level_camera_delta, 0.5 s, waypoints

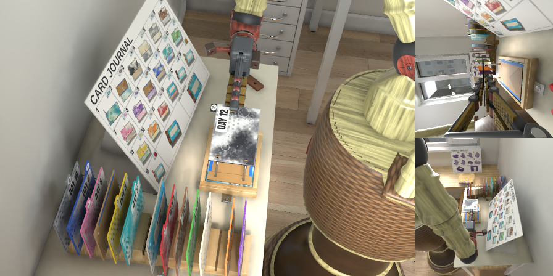R 106 951 889, -13 16 -98, 3 99 16, 2. Camera 1876, 3 77 64, 100 -5 0

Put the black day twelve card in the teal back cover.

R501515500500500500498
